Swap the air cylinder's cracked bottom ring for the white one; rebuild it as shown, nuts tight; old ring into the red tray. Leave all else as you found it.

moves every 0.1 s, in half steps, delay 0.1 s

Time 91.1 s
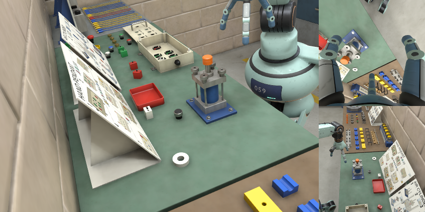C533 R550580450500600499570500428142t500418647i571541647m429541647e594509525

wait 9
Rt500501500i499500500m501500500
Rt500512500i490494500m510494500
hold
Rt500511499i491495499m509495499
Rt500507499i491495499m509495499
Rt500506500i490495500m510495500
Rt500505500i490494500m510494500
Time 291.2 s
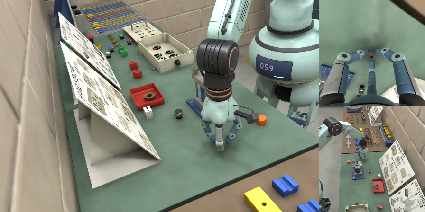C533 R519634391500600500404500472023t500481647i516509647m482510647e559517447

Rt500513494i484491490m517491491
Ri485492491m515491492
R500496500i486492492
R500474506500498500500m515491492
R498450513500496500500
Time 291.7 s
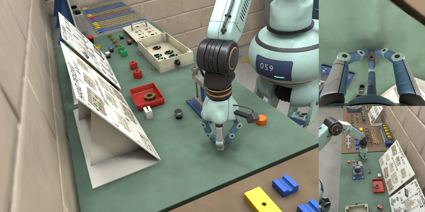C533 R519633391500600500404500472019t500482646i514508646m483509646e559517447

R496430531500492500500
R494418549500490500500
R493414562500488500500
R492418568500488500500
R492424571501488499500
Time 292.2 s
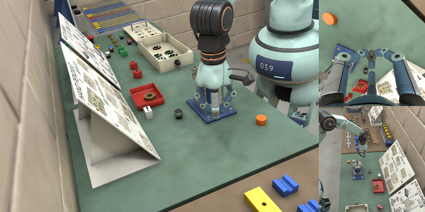C533 R518613403500600499407499464019t500482646i514508646m483509646e562503458

R491424575501486499500
R492430576503486500500
R492432579503486500500
R492444573500488500500
R492460565500490500500
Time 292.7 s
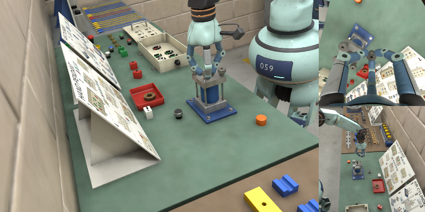C533 R516594423499600499412499452019t500482646i514508646m483509646e569488474

R493488542501492499500
R497514523
R498532507i486493493
R499538501
R500524500
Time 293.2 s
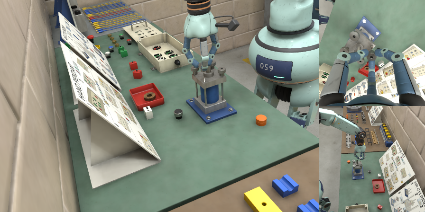C533 R515595432500600499414500448019t500482646i514508646m483509646e570485480

hold
R500500500
hold
hold
hold
R501510499
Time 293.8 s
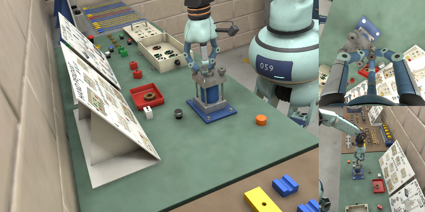C533 R515597432500600500414500448019t500483646i515508646m483509646e569486479

R502520496
R502524496
R501522499
R500514500
hold
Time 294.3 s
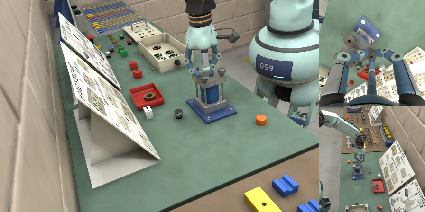C533 R515602431500600500414500448019t500483646i514508646m483509646e567487477

hold
hold
R499500499500526500500
R499500499500556500500
R500500500500582500500
R500500500500598500500
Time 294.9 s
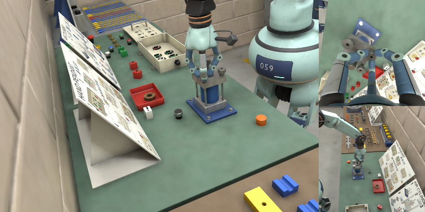C533 R515603431500600500406500467019t500482646i514508646m484509646e567487477

R500500500500606500500
R501500499500600500500t500509496i489495495m511493494
R501500499500562500500t500503499i496498498m504497498
R501500499500518500500t500499500i501500500m499500500
R500500500500460500500t500496500i502501500m497501500
